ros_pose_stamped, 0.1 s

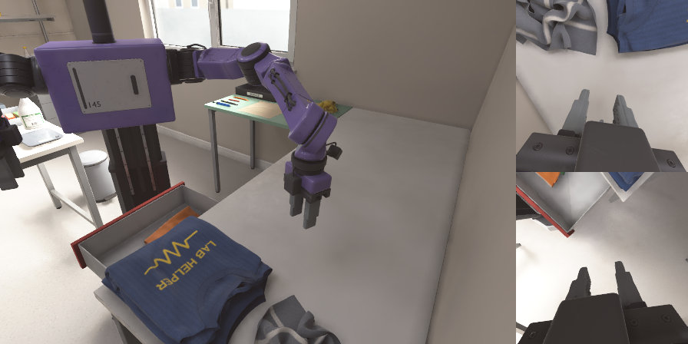R 404 -215 1085, -1 1 -100, 100 2 -1, 39. L 657 373 1009, -1 0 -100, -99 -17 1, 38. Base. Camera 1094 105 1416, -81 30 -50, 35 94 0
right_pose: {position: {x: 0.4042, y: -0.2153, z: 1.0847}, orientation: {x: -0.698, y: -0.716, z: 0.001, w: 0.005}}
right_gripper: {position: 0.0388}
left_pose: {position: {x: 0.6570, y: 0.3730, z: 1.0093}, orientation: {x: 0.764, y: -0.645, z: -0.002, w: 0.002}}
left_gripper: {position: 0.0383}
base: {forward: 0.0000, left: 0.0000, turn_left: 0.000}

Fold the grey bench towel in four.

right_pose: {position: {x: 0.3988, y: -0.2142, z: 1.0872}, orientation: {x: -0.698, y: -0.716, z: -0.001, w: 0.003}}
left_pose: {position: {x: 0.6522, y: 0.3743, z: 1.0125}, orientation: {x: 0.764, y: -0.645, z: 0.000, w: 0.000}}
base: {forward: 0.0301, left: -0.0006, turn_left: -0.042}
